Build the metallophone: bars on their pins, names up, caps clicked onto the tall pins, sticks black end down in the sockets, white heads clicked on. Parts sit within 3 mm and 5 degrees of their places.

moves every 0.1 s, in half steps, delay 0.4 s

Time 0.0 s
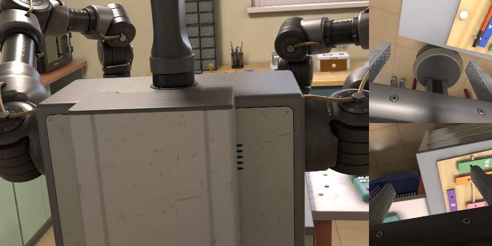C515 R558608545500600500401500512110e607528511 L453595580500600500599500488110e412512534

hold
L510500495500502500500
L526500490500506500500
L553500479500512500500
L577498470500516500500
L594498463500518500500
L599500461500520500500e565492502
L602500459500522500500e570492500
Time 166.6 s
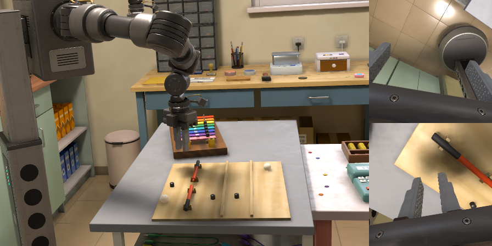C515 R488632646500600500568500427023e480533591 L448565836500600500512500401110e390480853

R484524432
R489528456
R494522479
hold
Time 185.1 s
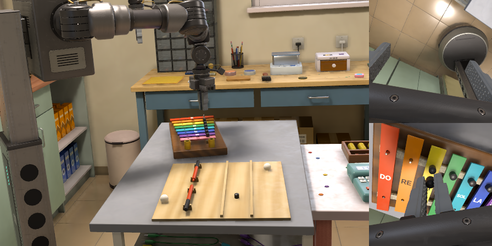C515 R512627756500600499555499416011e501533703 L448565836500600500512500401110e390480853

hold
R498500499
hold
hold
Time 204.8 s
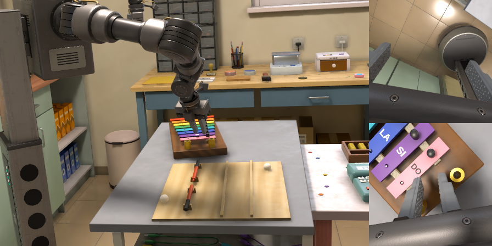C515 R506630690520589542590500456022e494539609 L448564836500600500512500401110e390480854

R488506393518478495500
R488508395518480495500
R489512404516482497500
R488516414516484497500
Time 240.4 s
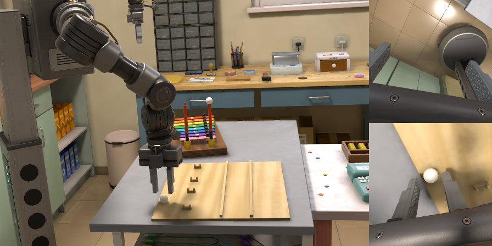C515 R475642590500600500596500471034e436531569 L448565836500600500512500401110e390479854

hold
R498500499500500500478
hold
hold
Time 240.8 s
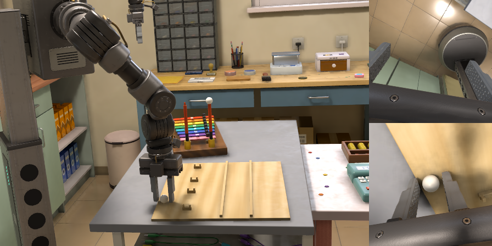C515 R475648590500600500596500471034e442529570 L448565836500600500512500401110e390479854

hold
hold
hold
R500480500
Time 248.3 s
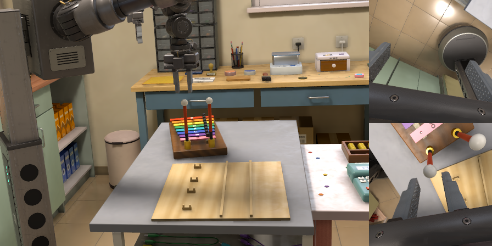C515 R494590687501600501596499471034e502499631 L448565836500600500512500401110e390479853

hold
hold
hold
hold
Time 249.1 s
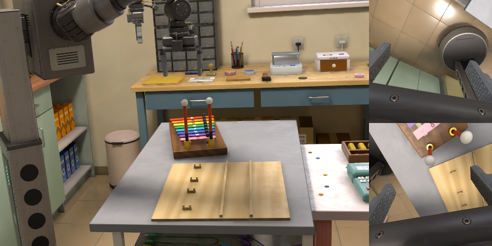C515 R493578687501600500596499471109e498490629 L448565836500600500512500401110e390479853

hold
hold
hold
hold
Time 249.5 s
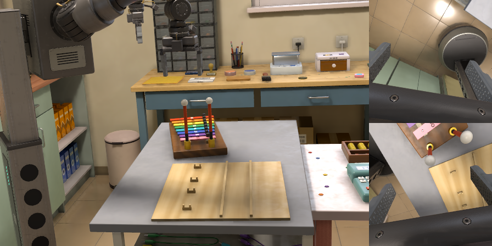C515 R494578687501600500596499471109e498490629 L448565836500600500512500401110e390479853

hold
hold
hold
hold
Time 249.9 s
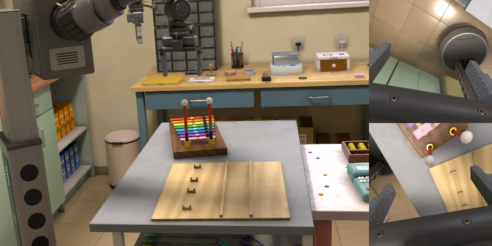C515 R493578687501600500596499471109e498490629 L448565836500600500512500401110e390479853

done
